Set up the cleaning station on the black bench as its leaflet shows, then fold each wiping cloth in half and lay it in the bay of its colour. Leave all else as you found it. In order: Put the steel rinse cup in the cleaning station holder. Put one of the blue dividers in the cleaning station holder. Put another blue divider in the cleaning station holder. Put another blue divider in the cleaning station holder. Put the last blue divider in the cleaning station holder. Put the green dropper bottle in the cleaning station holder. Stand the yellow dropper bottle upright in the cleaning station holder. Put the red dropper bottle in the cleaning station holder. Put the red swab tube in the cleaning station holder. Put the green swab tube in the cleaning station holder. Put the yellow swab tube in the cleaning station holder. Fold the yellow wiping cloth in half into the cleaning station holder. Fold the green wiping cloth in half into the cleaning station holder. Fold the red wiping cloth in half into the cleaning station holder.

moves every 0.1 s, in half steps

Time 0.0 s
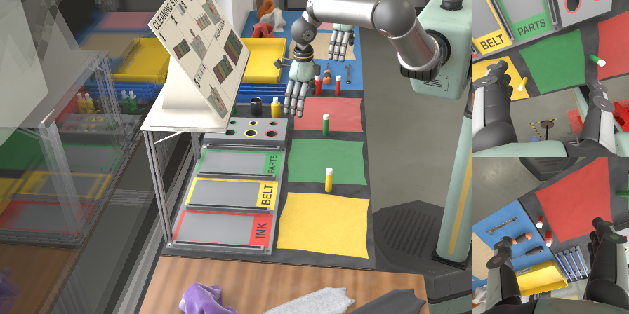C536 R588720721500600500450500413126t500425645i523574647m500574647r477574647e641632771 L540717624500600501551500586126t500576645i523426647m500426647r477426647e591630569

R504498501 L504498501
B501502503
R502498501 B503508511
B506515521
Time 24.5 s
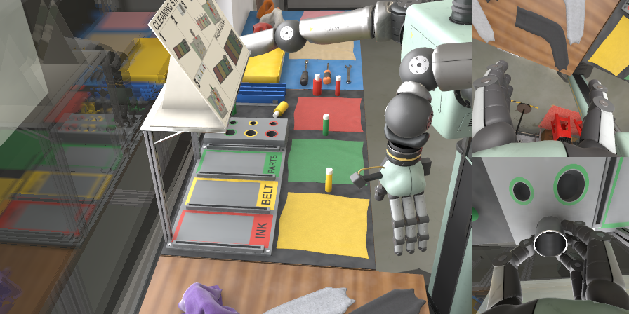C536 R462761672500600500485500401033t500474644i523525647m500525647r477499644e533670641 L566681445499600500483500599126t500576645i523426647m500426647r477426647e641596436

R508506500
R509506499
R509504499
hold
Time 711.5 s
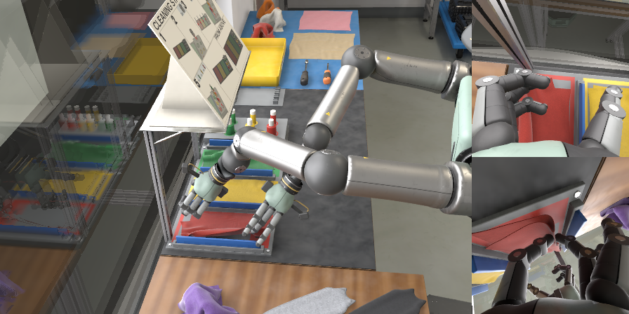C536 R498766533436574478489462408000t500497643i523585642m500514647r477588641e580678606 L448753547432573509513500599101t500598631i523489608m500479641r477489608e541681482

Lt500500501m500499501
Lm500499501
Lm500499501
Lt500499501m500499501
Lt500500501m500499501
Lm500499501
Lm500499501
Lt500501499m500499501
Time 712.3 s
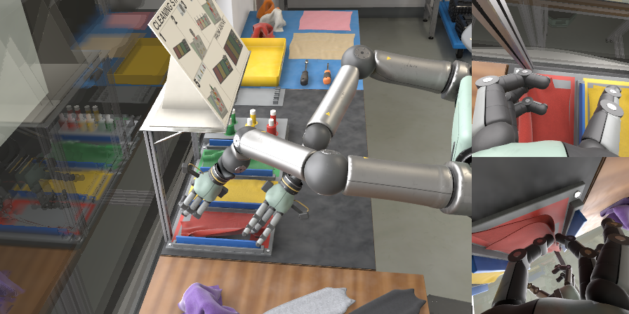C536 R498766533436574478489462408000t500497643i523585642m500514647r477588641e580678606 L448753547432573509513500599103t500598631i523489608m500477643r477489608e541681482

Lm500499501
Lt500499501m500499501
Lt500499501m500498501
hold
Lt500501500m500498501
Lt500501499
Lt500501499m500499501
Lm500499501
Lm500499501
Lm500498501
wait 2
Lm500499501
hold
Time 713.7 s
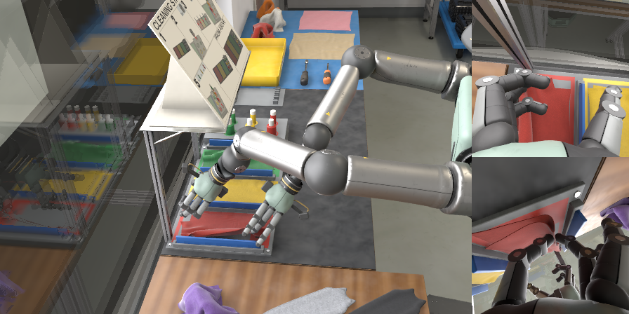C536 R498766533436574478489462408000t500497643i523585642m500514647r477588641e580678606 L448753547432573509513500599110t500598631i523489608m500470647r477489608e541681482

hold
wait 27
L503500505503500497500
L500504506506500495500
L499508510508502494500
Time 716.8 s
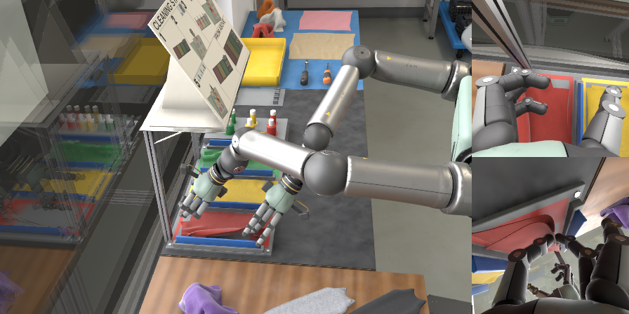C536 R498766533436574478489462408000t500497643i523585642m500514647r477588641e580678606 L448754548434574511513497599110t500598631i523489608m500470647r477489608e541682482

L498510512509502492500
L498512512509502490500
L498514512512502489500
L498512512511500491500
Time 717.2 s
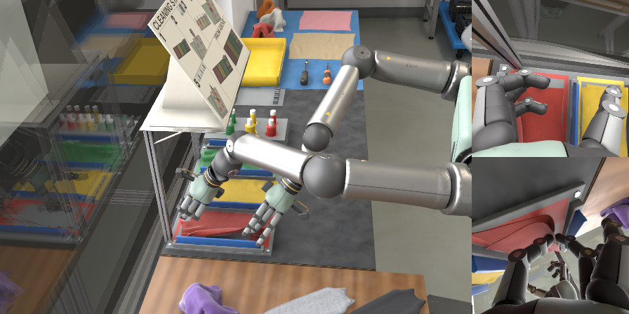C536 R498766533436574478489462408000t500497643i523585642m500514647r477588641e580678606 L447757550440578518514488598110t500598631i523489608m500470647r477489608e540685483

L498512512511500491500
L498512512511502491500
L498512512511502491500
L498512512511500491500
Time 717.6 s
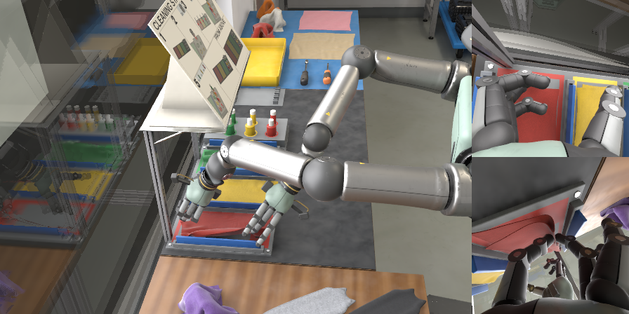C536 R498766533436574478489462408000t500497643i523585642m500514647r477588641e580678606 L446760553446580525513479597110t500598631i523489608m500470647r477489608e540688485

L498510512511500491500
L499508510509502492500
L502506507506502495500
L503502503502500499500
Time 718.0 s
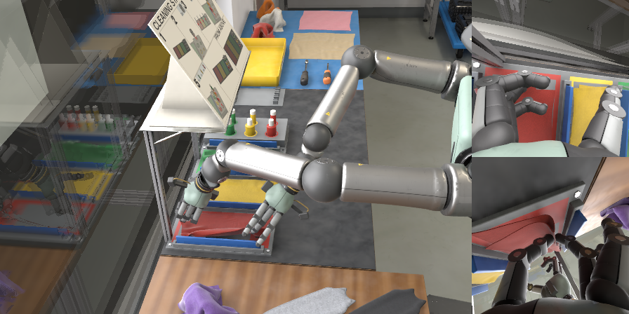C536 R498766533436574478489462408000t500497643i523585642m500514647r477588641e580678606 L445762555451581530513472595110t500598631i523489608m500470647r477489608e540691488

hold
L504496501
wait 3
L504500499
L505504497
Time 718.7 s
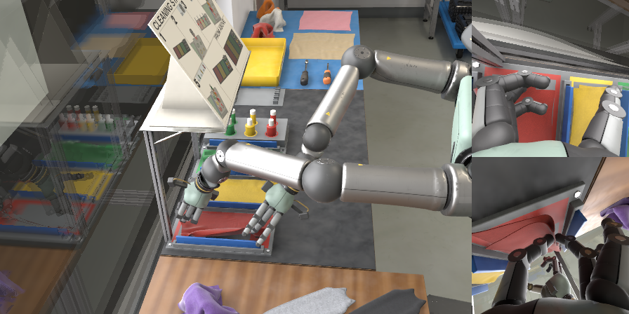C536 R498766533436574478489462408000t500497643i523585642m500514647r477588641e580678606 L445763555450581530513472595110t500598631i523489608m500470647r477489608e540691488

L505508497
L503508497
L502506499
L504504499
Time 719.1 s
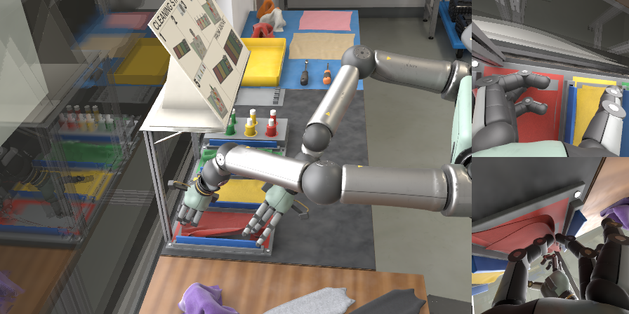C536 R498766533436574478489462408000t500497643i523585642m500514647r477588641e580678606 L445765554450581530513472595110t500598631i523489608m500470647r477489608e540692487

L506504502
L504504499
L502504499
L502502499
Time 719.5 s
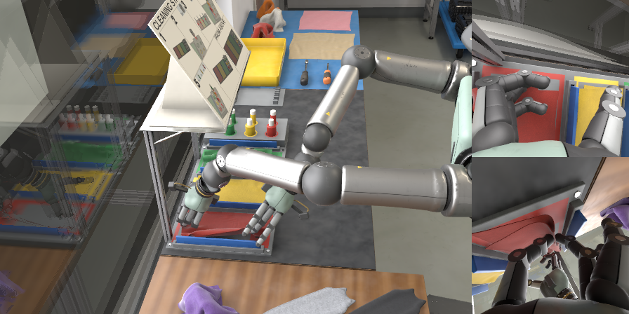C536 R498766533436574478489462408000t500497643i523585642m500514647r477588641e580678606 L445766554450581530513472595110t500598631i523489608m500471647r477489608e540693487

L504502501
L504504501
L504504501
L504496501m500499500
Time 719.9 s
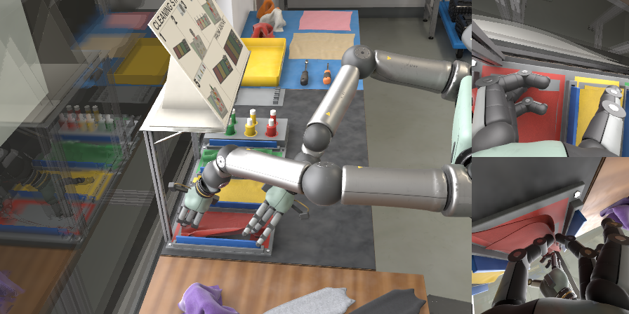C536 R498766533436574478489462408000t500497643i523585642m500514647r477588641e579678606 L445766554450581530513473595109t500598631i523489608m500472646r477489608e540693487

hold
hold
hold
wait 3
L504498499
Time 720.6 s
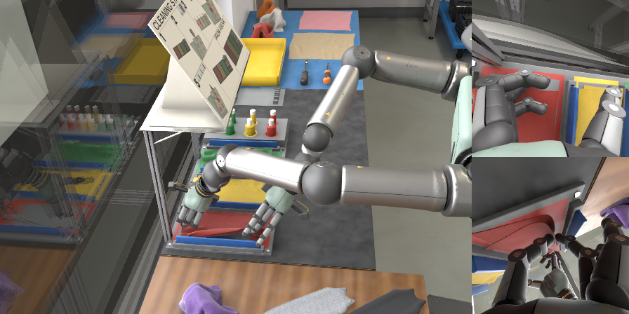C536 R498766533436574478489462408000t500497643i523585642m500514647r477588641e580678606 L445766554450581530513472595109t500598631i523489608m500471646r477489608e540693487

L504500499
L504502501
hold
L504502501
hold
